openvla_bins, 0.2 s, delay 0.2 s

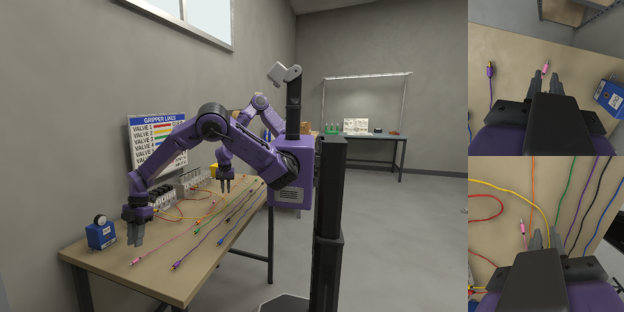R -44 182 1230, 3 93 36, 100 -1 -4, 19. L -334 289 779, -8 100 -2, -93 -6 37, 20. Base. Camera 521, -2 -98 -22

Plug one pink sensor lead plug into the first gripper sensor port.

128 145 131 124 119 126 38 128 128 128 128 128 128 55 128 128 128
